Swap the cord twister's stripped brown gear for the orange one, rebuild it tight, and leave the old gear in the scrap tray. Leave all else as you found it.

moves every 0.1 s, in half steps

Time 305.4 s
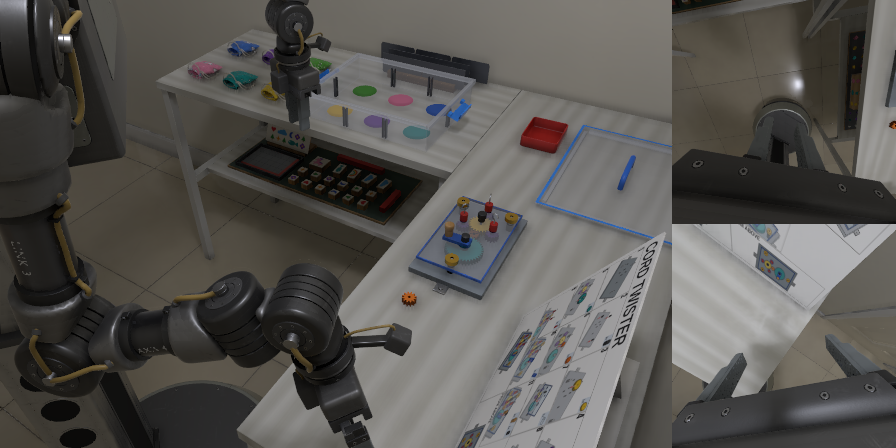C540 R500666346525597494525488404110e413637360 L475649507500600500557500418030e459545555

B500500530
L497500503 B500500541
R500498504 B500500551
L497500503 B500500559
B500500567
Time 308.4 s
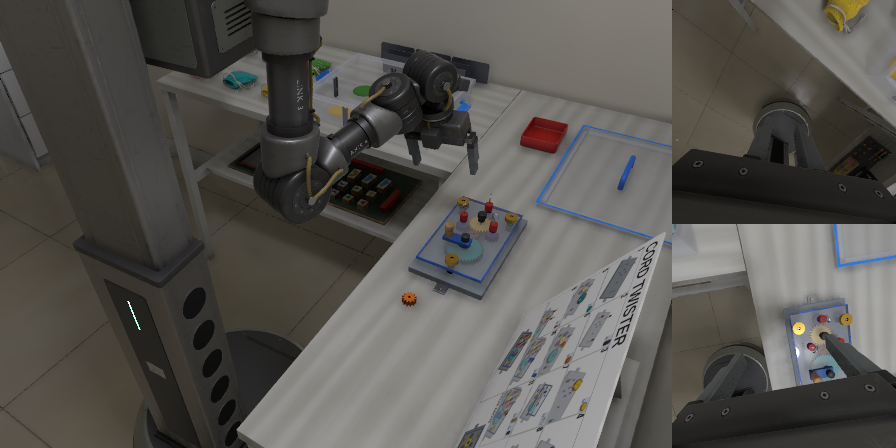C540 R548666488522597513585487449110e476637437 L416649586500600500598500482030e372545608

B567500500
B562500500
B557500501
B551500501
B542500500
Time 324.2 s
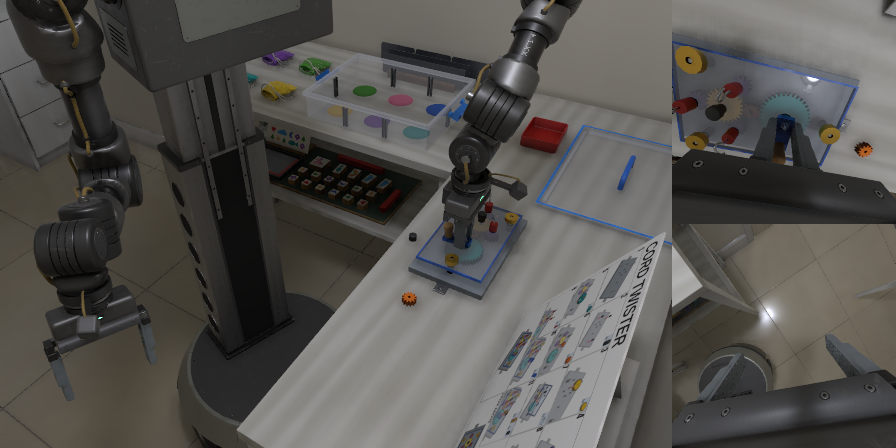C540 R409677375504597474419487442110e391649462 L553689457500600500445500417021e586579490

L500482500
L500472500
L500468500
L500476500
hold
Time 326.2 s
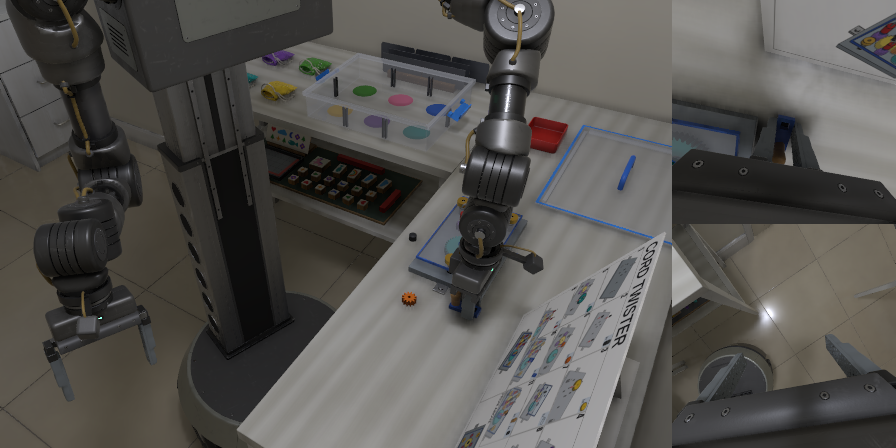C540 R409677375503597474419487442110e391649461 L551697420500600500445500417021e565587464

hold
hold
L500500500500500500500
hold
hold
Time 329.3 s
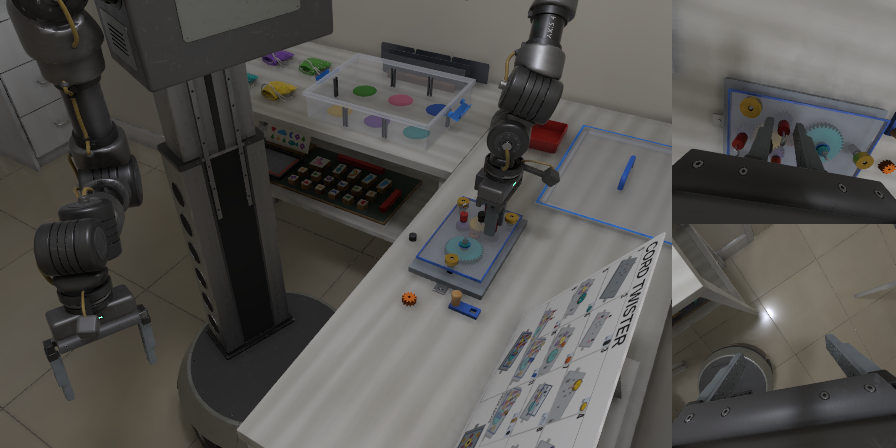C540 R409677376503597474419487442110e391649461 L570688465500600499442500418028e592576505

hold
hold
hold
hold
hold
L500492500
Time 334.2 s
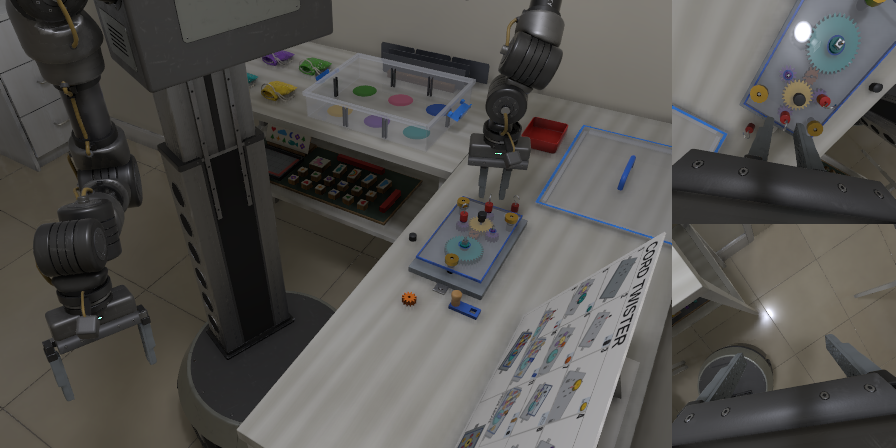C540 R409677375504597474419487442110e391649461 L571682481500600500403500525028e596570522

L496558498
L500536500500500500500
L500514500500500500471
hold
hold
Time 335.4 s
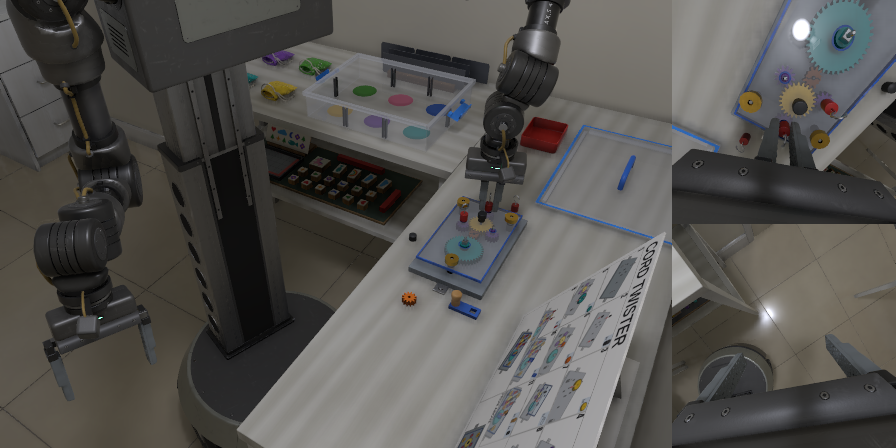C540 R409677375504597474419487442110e391649461 L571688481500600500403500526015e595576519

L500478500
L500474500
L500462500
L497468501
L500482500
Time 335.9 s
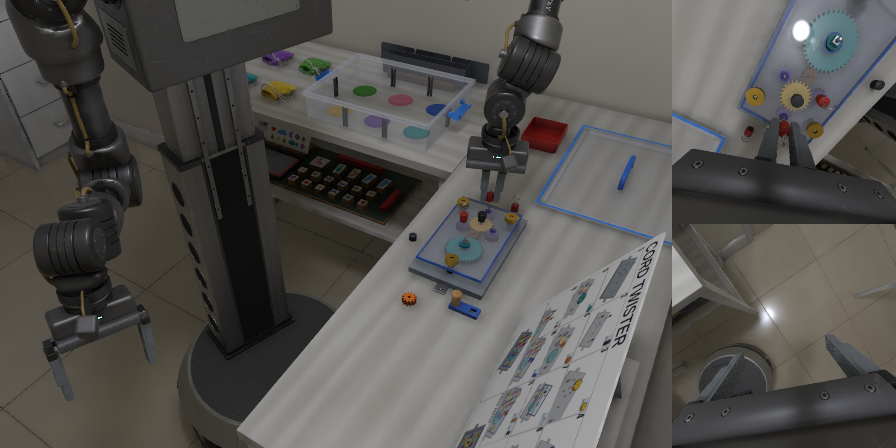C540 R408677375504597474419488442110e391649461 L571681481500600500403500526015e596572521

hold
hold
L500500500
hold
hold
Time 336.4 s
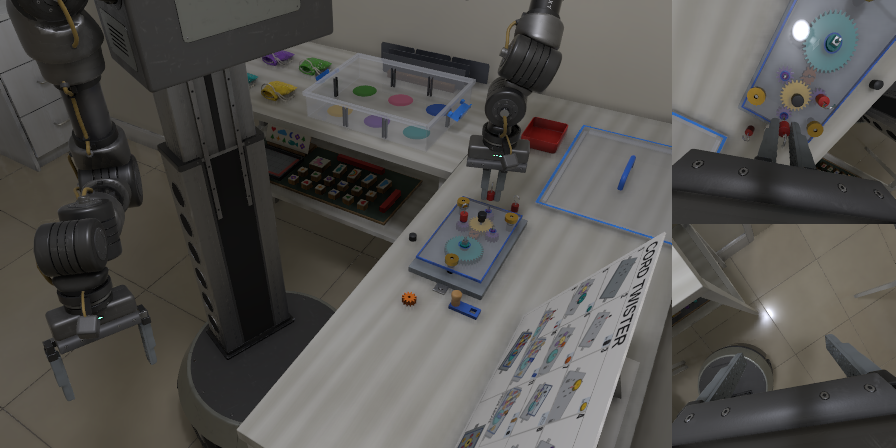C540 R409677375504597474419487442110e391649461 L571681481500600500403500526015e596571521

L501502522
L505506548e499508556
L509518572
L510530581
L509546574
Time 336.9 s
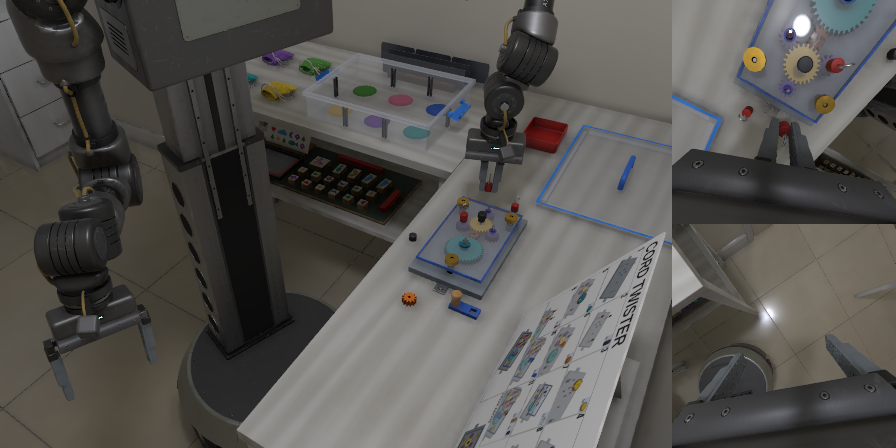C540 R409677376504597474419487442110e391649462 L573685495500600500403500526015e595573533

L507558558
L504562535
L502556516
L499536506
L499518502
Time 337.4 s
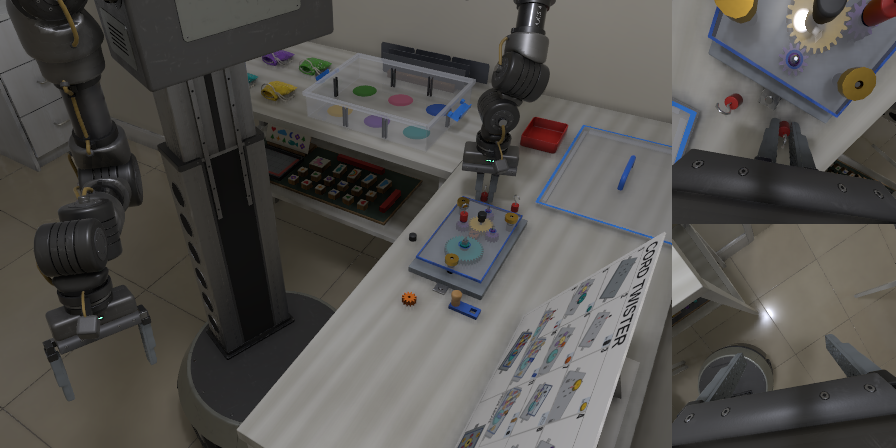C540 R409677375503597474419487442110e391649462 L574698501500600500403500526015e593580537

hold
hold
hold
L500500500500500500513
hold
hold
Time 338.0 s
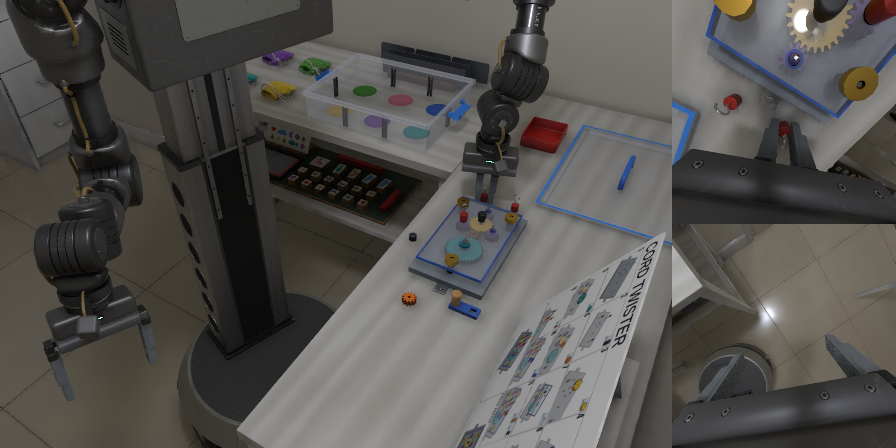C540 R409677375503597474419487442110e391649462 L574698501500600500403500526015e593581537

hold
L500494500
L500470500
L500442496500504500500
L491424481500520500500
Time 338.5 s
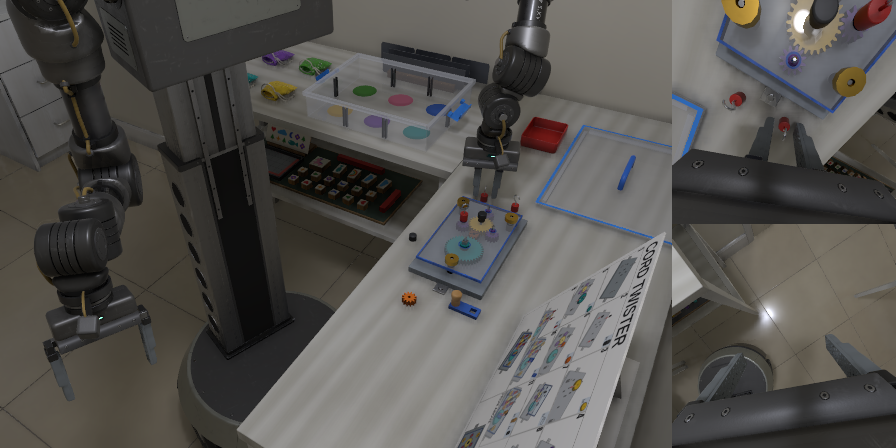C540 R409677375503597474419487442110e391649462 L574693501500600500404500527028e594577539

L478422462500540500500e512458477
L462432437500568500500
L450446416500590500500
L442460404502602501500
L444472405502604501500
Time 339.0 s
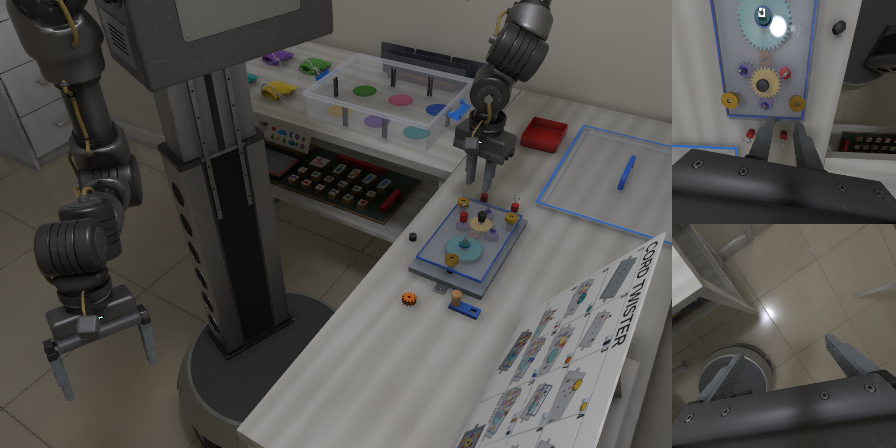C540 R409677375503597474419487442110e391649462 L564678486500600500434500575028e596571524

L455504423500584500500e489506392
L467536446500560500500
L484560473500532500500
L493562490
L500546500
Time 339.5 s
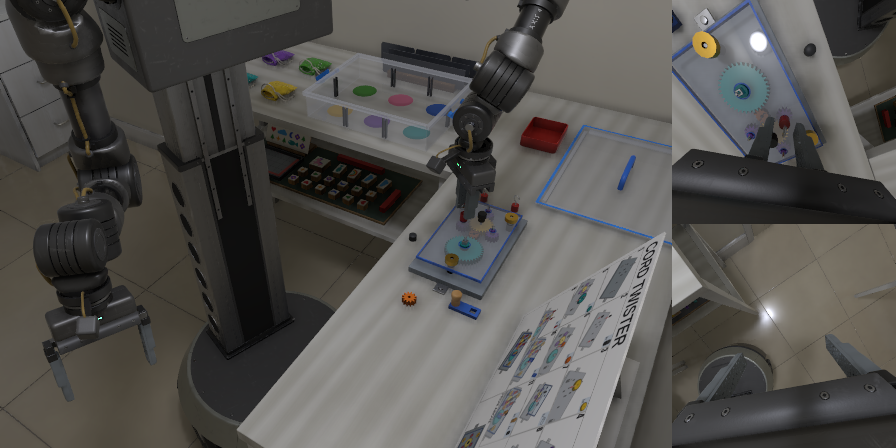C540 R409677375503597474419487442110e391649461 L557685474500600500475500597028e592577507

L500522500500498500472
L500506500
hold
hold
hold
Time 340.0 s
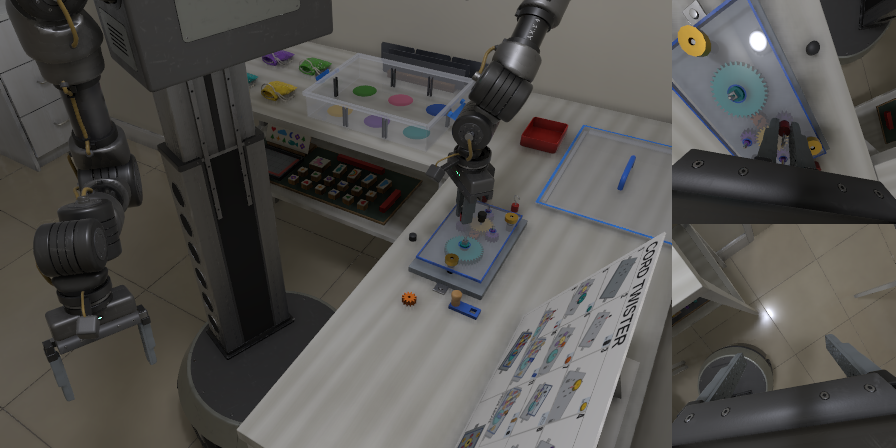C540 R409677375504597474419487442110e391649461 L557688474500600501474500597015e592579506

hold
hold
hold
L500492500
L500486500
L500478500
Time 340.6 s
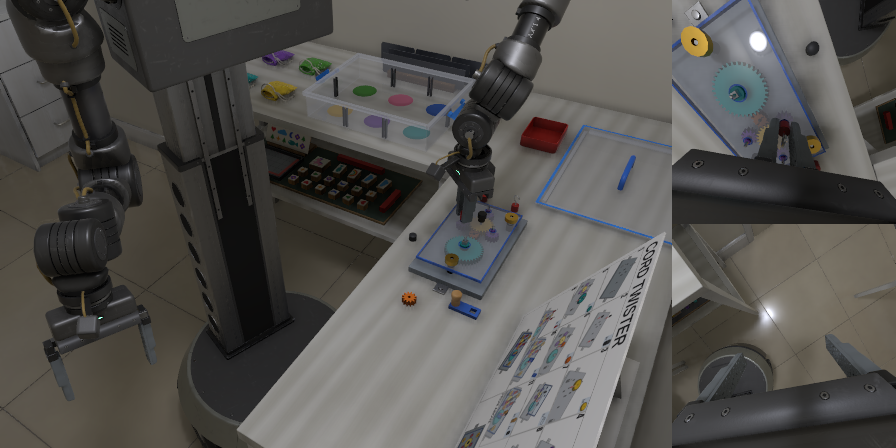C540 R409677375503597474419487442110e391649461 L557687474500600500474500597015e592578507

L500474500
L500466500
L497472501
L500482500
hold
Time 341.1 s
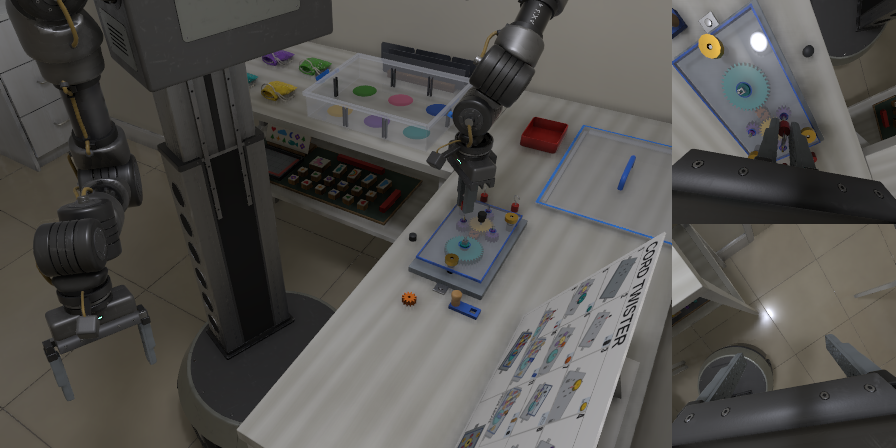C540 R409677375504597474419487442110e391649461 L557681474500600500474500597015e593574507

hold
hold
hold
L480502511
L459506523
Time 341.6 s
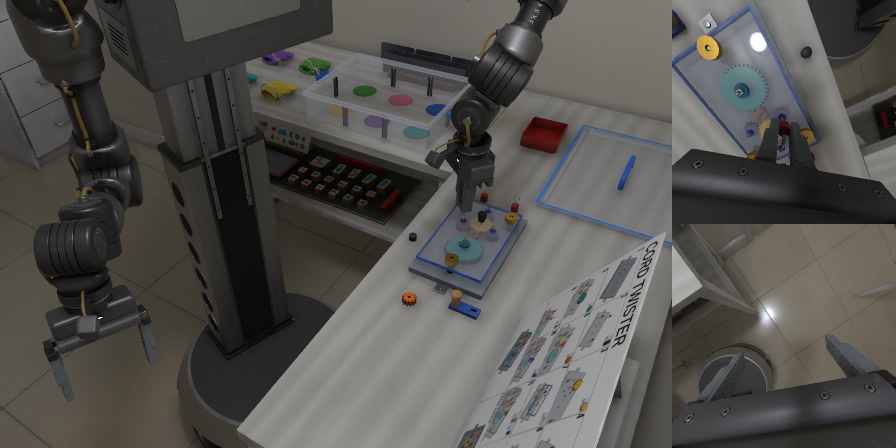C540 R409677375503597474419487442110e391649461 L555681475500600500474500596015e593575507

L438516536
L434530541
L439548539
L452558529
L470562517e481562513
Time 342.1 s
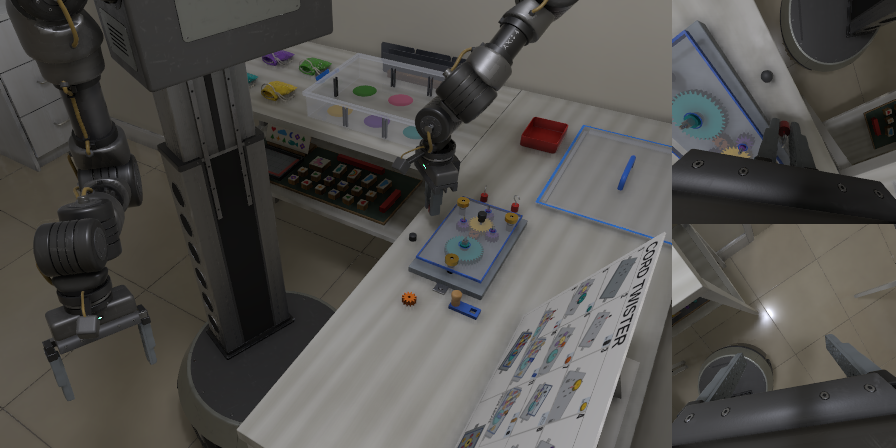C540 R409677375504597474419487442110e391649461 L541691484500600501474499597015e590586506

L485554509e484552521
L496536505e490532517
L497518501
hold
hold
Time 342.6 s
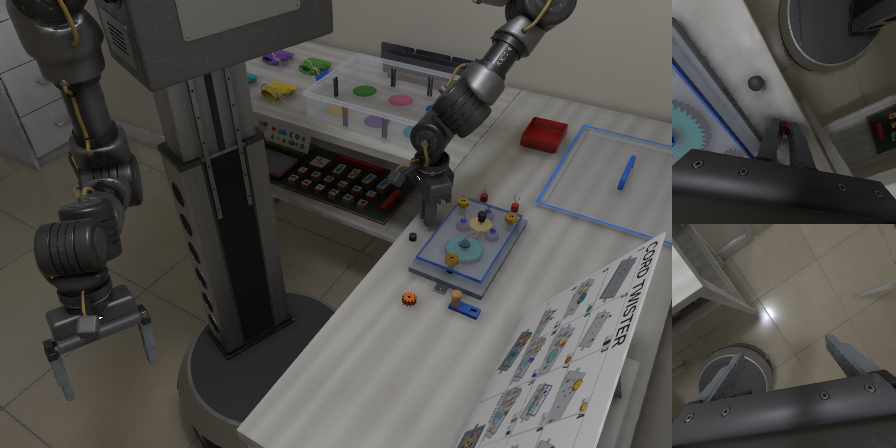C540 R409677375504597474419487442110e391649462 L540698485500600500474500597015e587593508

hold
hold
L502500501500500500513
hold
hold
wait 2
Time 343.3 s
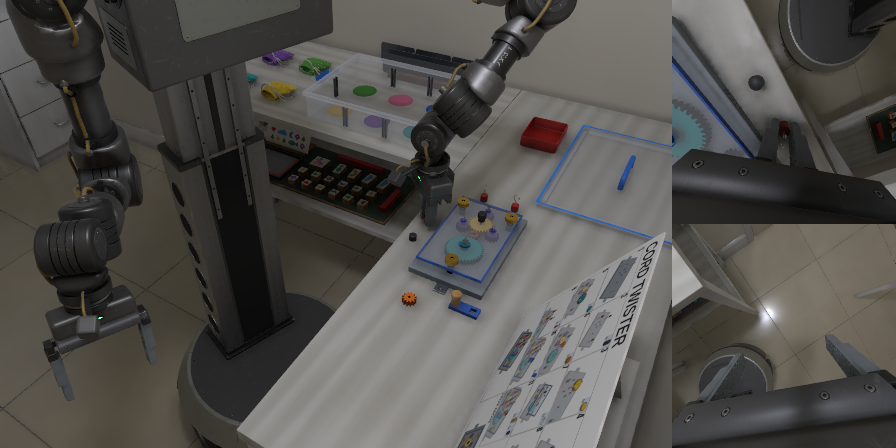C540 R409677375504597474419487442110e391649462 L540698484500600500474500597015e587593508

hold
hold
hold
L500494500
L500470500
L503444499500502500500
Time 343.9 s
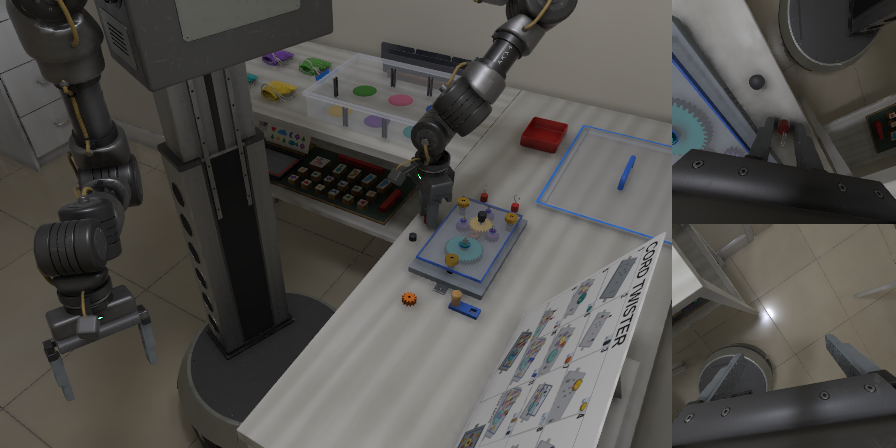C540 R409677375503597474419487442110e391649462 L540697485500600500474500597028e588592508

L521426503500512500500
L546430505500524500509
L576454507500536500500
L592482510500544500500
L575516509500534500500
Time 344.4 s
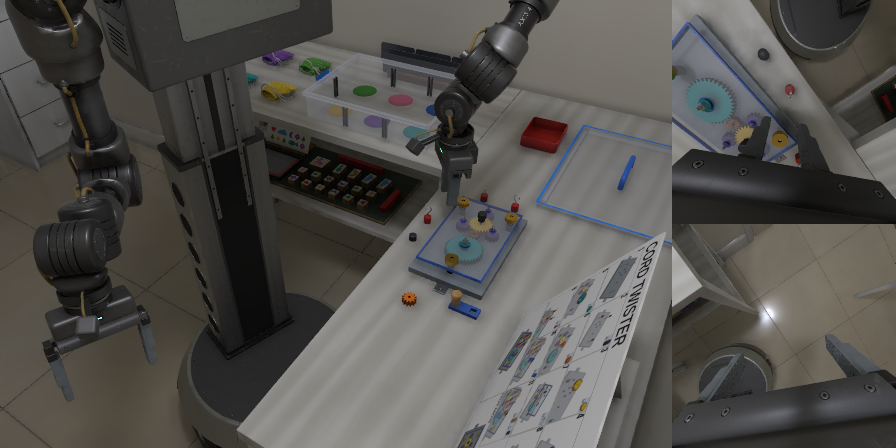C540 R409677375504597474419488442110e391649462 L553683485500600500495500600037e594579517

L545538507500522500500
L516536503
L504520500500504500463
hold
hold
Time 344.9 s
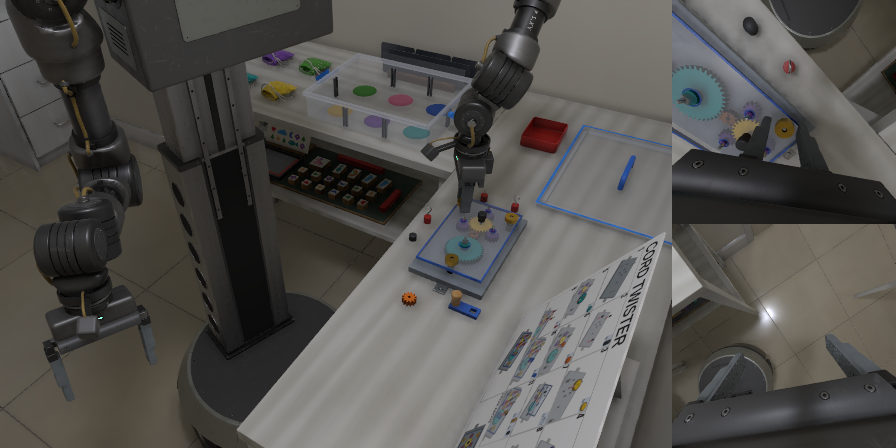C540 R409677375504597474419488442110e391649462 L559689486500600500505500600028e594581521

hold
hold
hold
hold
hold
L498500499500450500500e501500498
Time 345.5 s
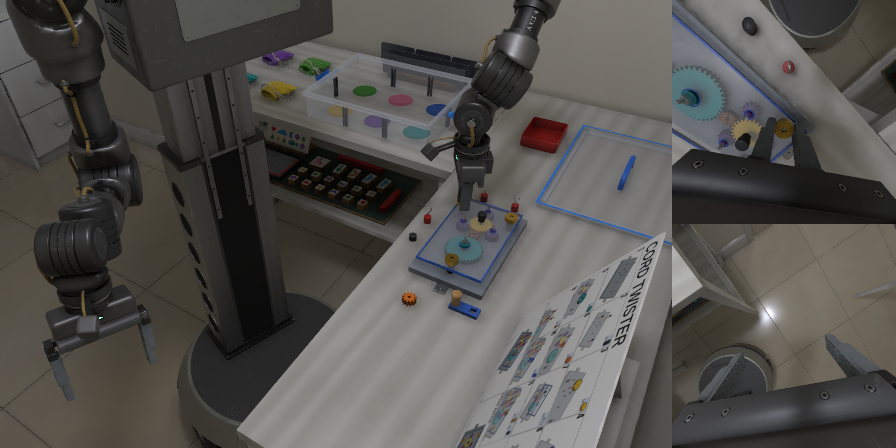C540 R409677375503597474419487442110e391649462 L559689486500600500504500600024e594581521

L498500499500400500500
L498500499500370500500
L498500499500370500500
L499500497500368500500
L499500497500368500500e498508510
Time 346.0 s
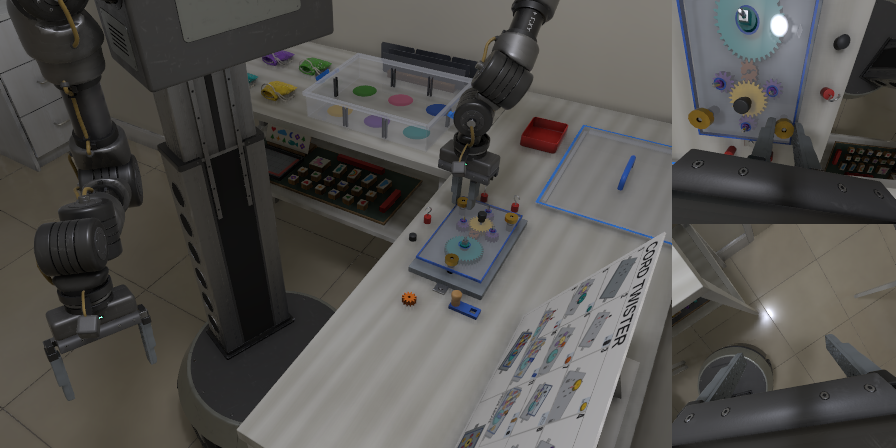C540 R409677376503597474419487442110e391649461 L559689486500600500415500553024e593583523

L499500497500366500500
L499500497498368499500
L501500498498368499500
L501500498500368500500e499506508
L501500498500368500500
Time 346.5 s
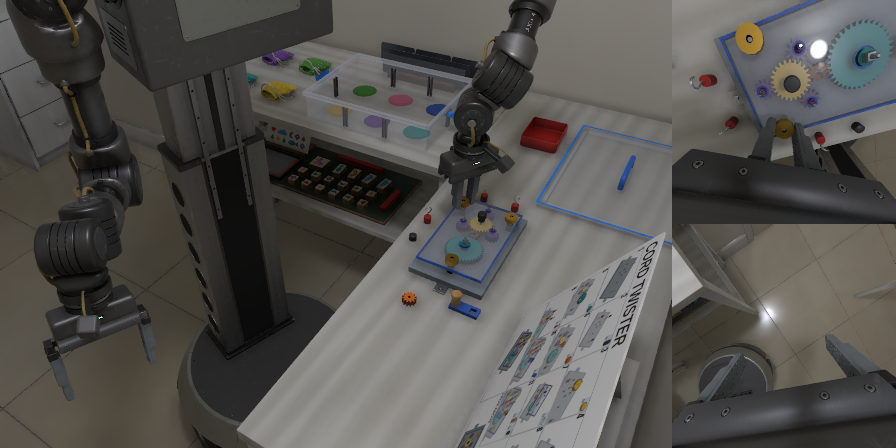C540 R409677376504597474419487442110e391649462 L559689486500600500414500448024e592585526

L501500498500368500500
L500500500500368500500
L500500500500368500500
L500500500500370500500e498508505
L500498500500368500500
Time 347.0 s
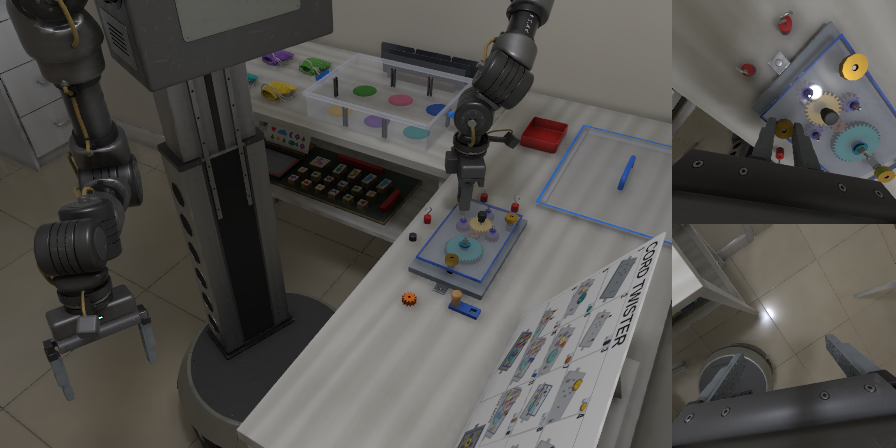C540 R409677376504597474419487442110e391649462 L559689486500600500508500400023e592588528

L501498498500366500500
L501498498500368500500
L501498498500368500500
L501498498500366500500e497506503
L501498498500366500500
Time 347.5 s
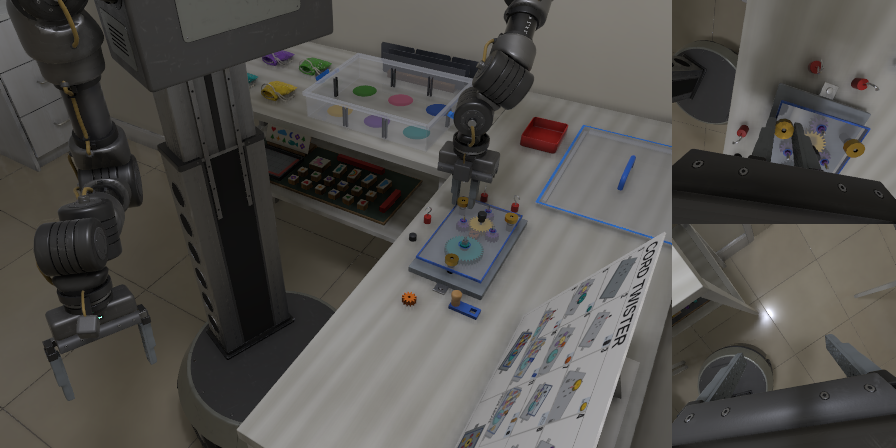C540 R409677375504597474419487442110e391649461 L559689486500600500593500462023e591590530

L501498498500368500500
L501498498500368500500
L501498498500368500500e497506503
L501498498500368500500
L501498498500376500500
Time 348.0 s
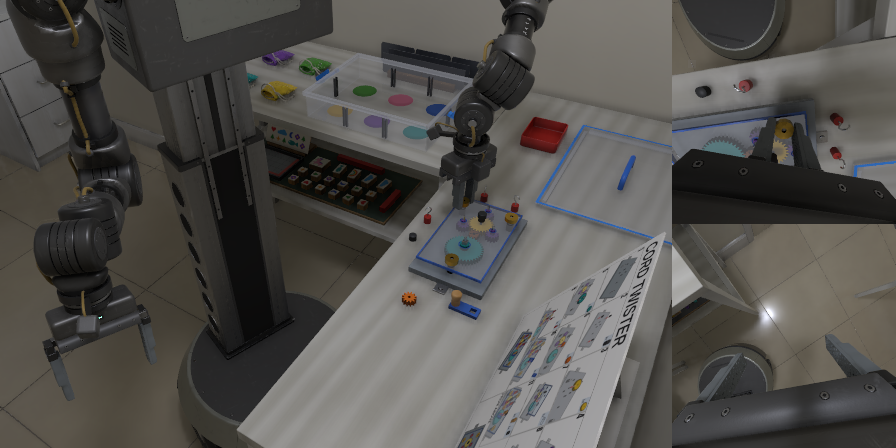C540 R409677376504597474419487442110e391649461 L559689486500600500582500557023e590592531

L501498498500416500500
hold
L501498498500492500500
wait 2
L500500500
hold
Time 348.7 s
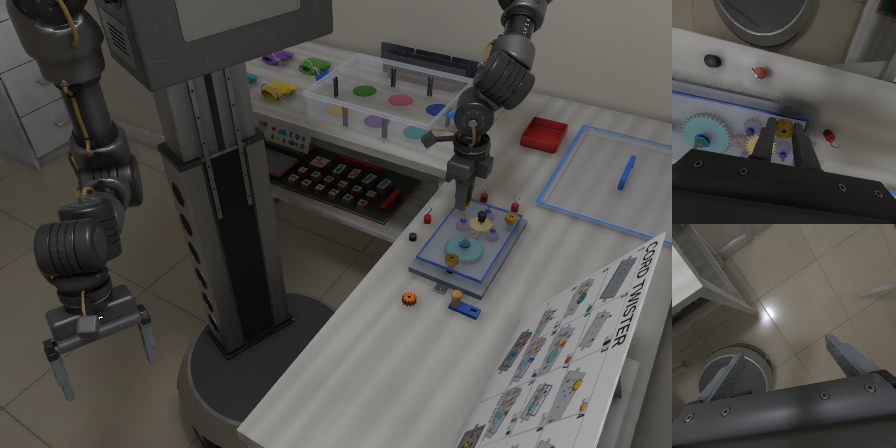C540 R409677375504597474419487442110e391649462 L559689486500600500556500583023e589593532

hold
hold
L500500500500550500514
L501498498500600500500
L501498498500632500500
L500500500500634500500e505490489
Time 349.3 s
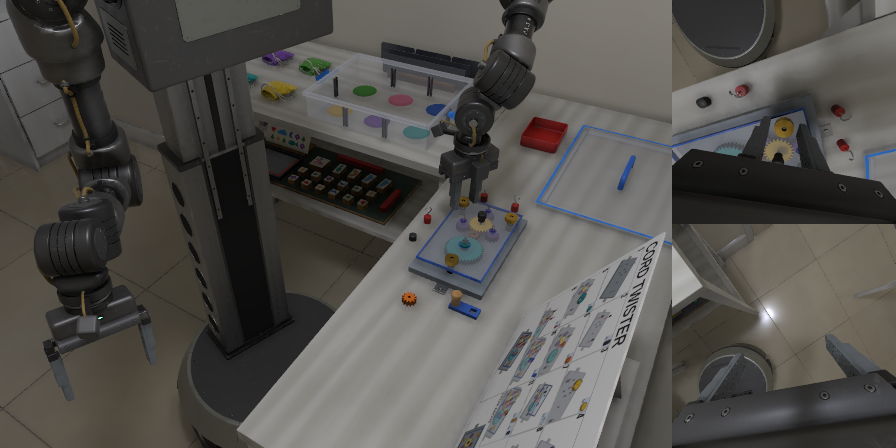C540 R409677375503597474419487442110e391649462 L559688486500600500594500533037e590592532

L499500502500634500500
L500500500500634500500
L500500500500634500500
L500500500500634500500e504488491
L498500499500634500500
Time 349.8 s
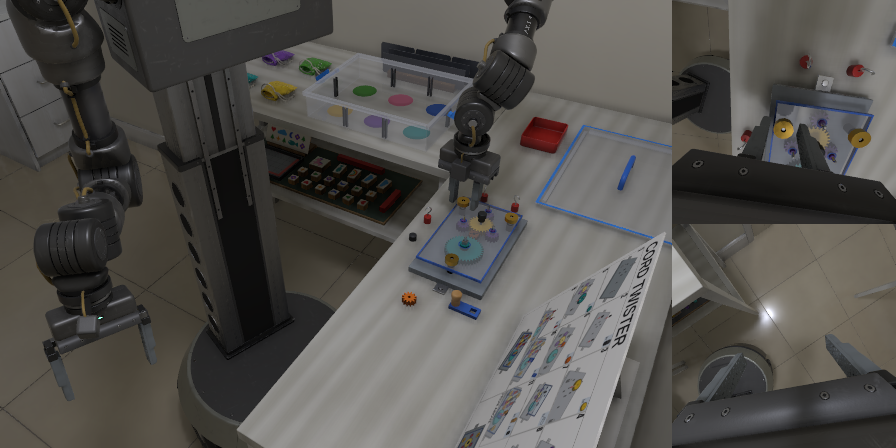C540 R409677375503597474419487442110e391649461 L559689486500600500579500438037e591590530

L498500499500634500500
L500500500500634500500
L500500500500634500500e506488492
L500500500500636500500
L500500500500634500500
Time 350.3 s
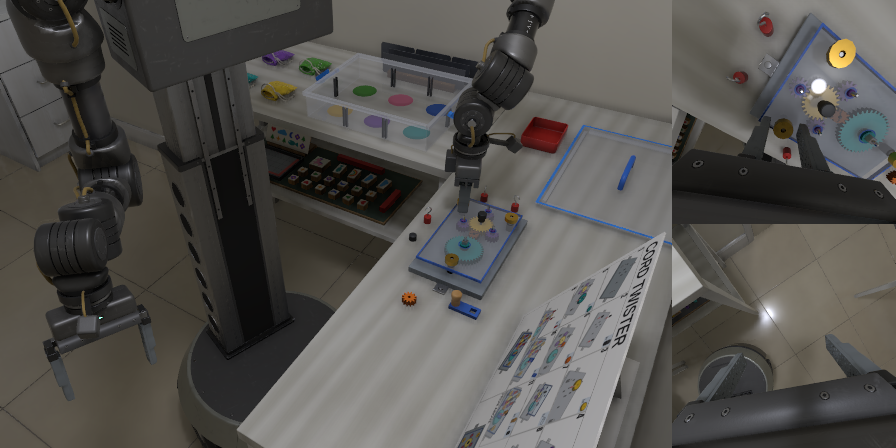C540 R409677375504597474419487442110e391649462 L559689486500600500467500405037e592588527

L500500500500634500500
L500500500500634500500e505488494
L499500502500634500500
L500498500500632500500
L500500500499632502500e504488491
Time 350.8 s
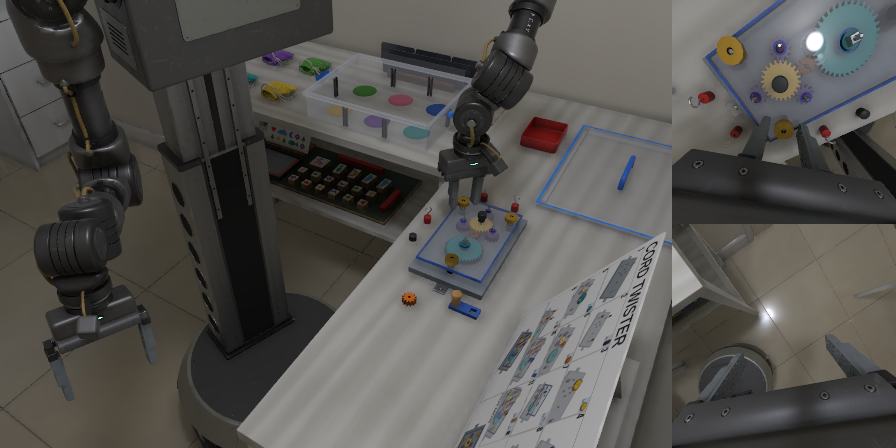C540 R409677375503597474419487442110e391649462 L559689486500600500403500477037e592585526

L500500500500632500500
L500500500500634500500
L500500500500634500500
L500500500500634500500e503488488
L500500500500634500500
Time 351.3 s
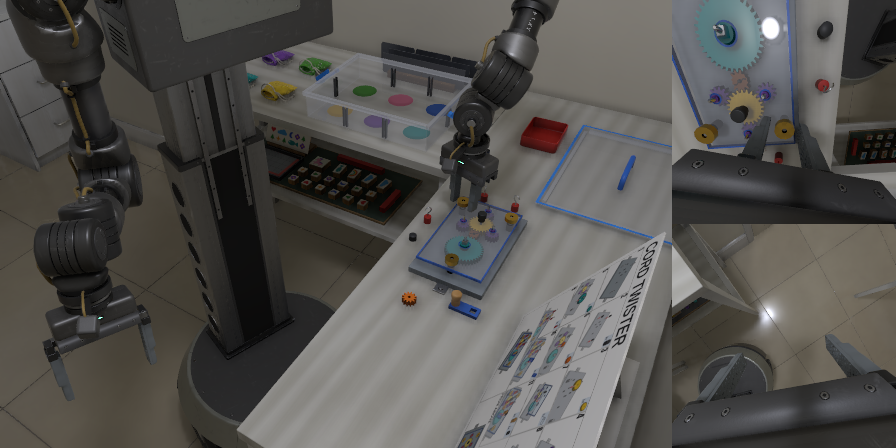C540 R409677375504597474419487442110e391649461 L559689486500600500437500578037e593583523

L500500500500634500500
L500500500500626500463
L500500500500584500500
L499498502500538500500
hold
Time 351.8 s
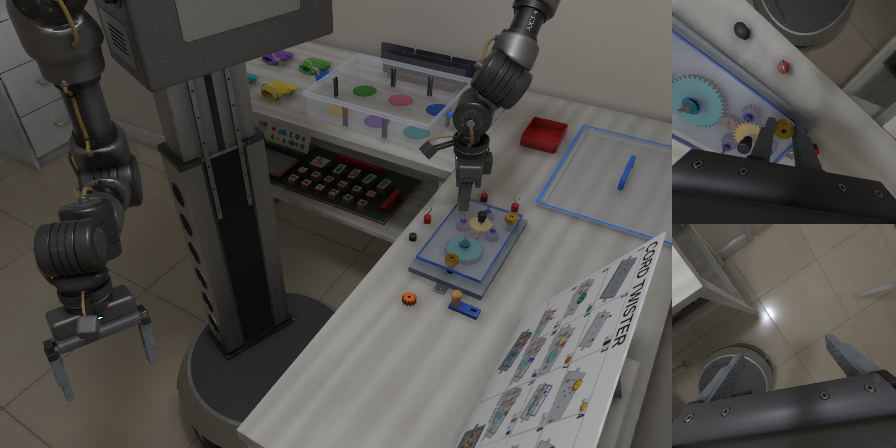C540 R409677375503597474419487442110e391649461 L559689486500600500514500599025e593581521

hold
hold
L500498500500490500500e501494494
L500498500500450500500
L500498500500404500500
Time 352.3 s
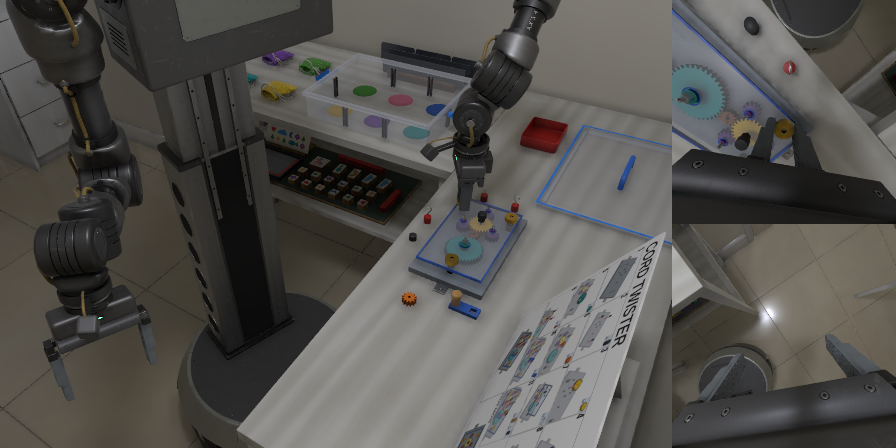C540 R409677375504597474419487442110e391649462 L559689486500600500495500600024e593581521

L500498500500374500500
L500498500500366500500
L500498500500364500500
L500498500500366500500e499506508
L500498500500368500500
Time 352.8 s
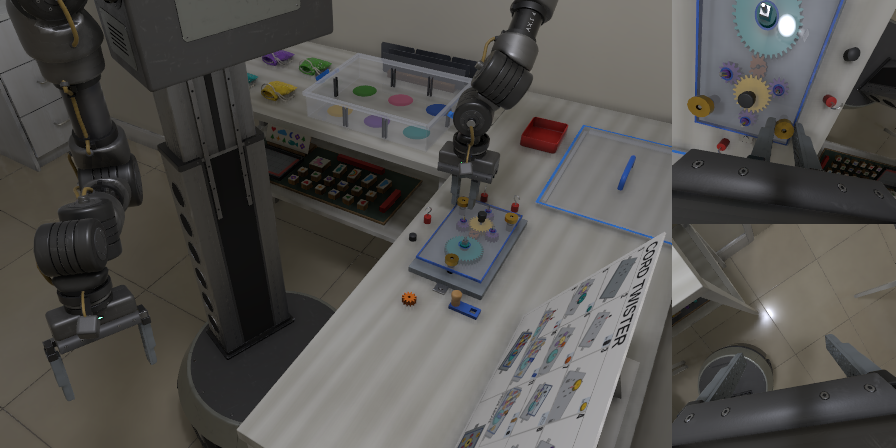C540 R409677375504597474419487442110e391649462 L559689486500600500408500539024e593584524

L500498500500368500500
L500498500500366500500
L500498500500366500500
L500498500500366500500e499506508
L500498500500366500500
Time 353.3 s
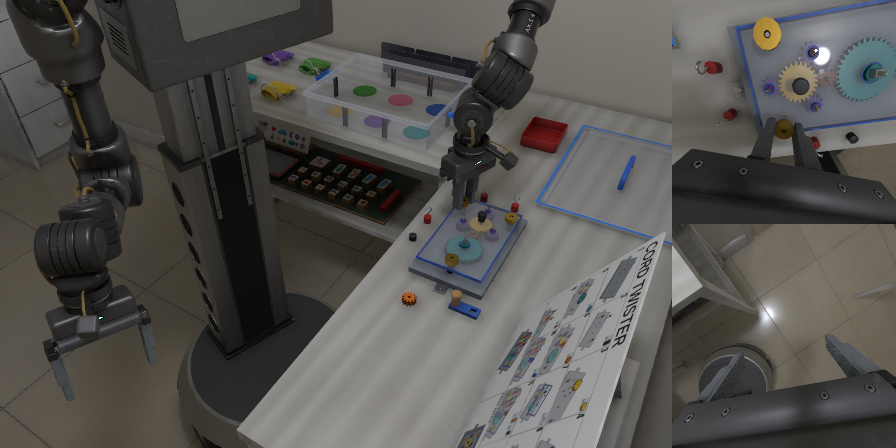C540 R409677375503597474419487442110e391649462 L559689486500600500418500443024e592586527

L500498500500366500500
L500498500498366499500
L500498500498366499500e497506507
L500498500500366500500
L500498500500368500500
